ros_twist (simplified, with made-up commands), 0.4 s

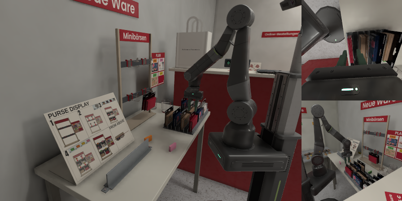R 245 -240 152, 0 0 -100, 87 -50 0, 30. Base. Camera 534 813 524, -2 -96 -29, -100 2 1

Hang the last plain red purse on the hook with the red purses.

twist: {linear: {x: 0.005, y: -0.011, z: -0.089}, angular: {x: 0.00, y: 0.00, z: 0.00}}
gripper: {position: 0.018}
cmd_vel: {linear: {x: 0.000, y: 0.000}, angular: {z: 0.000}}
